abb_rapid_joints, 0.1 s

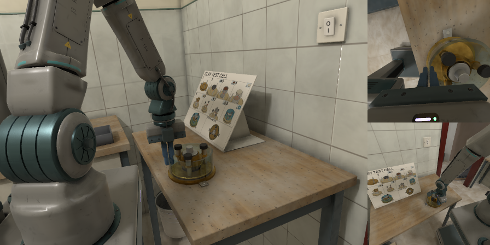R joints -74 23 -22 136 21 24 119, 259 275 55, 0 -1 -100, 100 10 0, 5. Torso joints 548. Base. Camera 225 -374 372, 13 95 -30, 98 -17 -9
MoveAbsJ [-74.3,22.9,-22.5,136.4,20.8,24.2,118.7], vmax, fine, tool0;
g_MoveTo 4.7;
Set_torso [547.9];
Set_base [0.0,0.0,0.0];

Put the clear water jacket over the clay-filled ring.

MoveAbsJ [-74.0,23.1,-22.2,136.6,21.0,23.5,118.5], vmax, fine, tool0;
g_MoveTo 0.1;
